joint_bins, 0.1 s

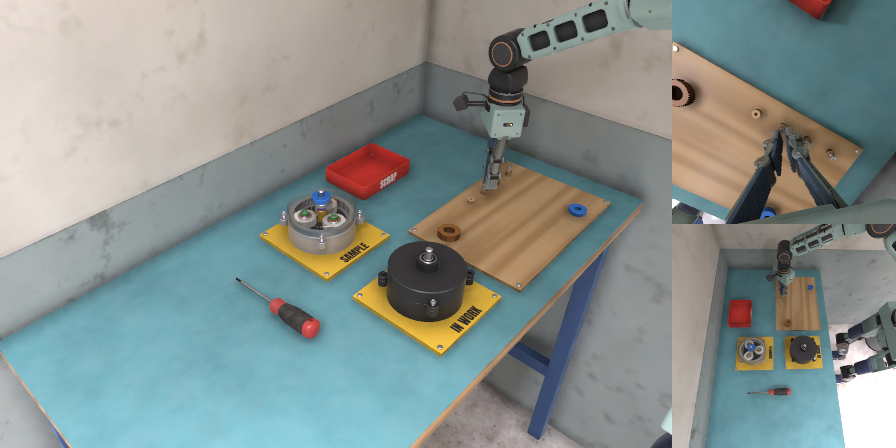R joints 44 60 34 72 -36 58 -50, 588 -260 905, 0 0 -100, 71 -70 0, 7. Torso joints 418. Base. Camera 83 720 1583, 56 -57 -60, -72 -70 -1

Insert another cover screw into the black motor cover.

128 127 128 128 129 129 128 0 128 128 128 128
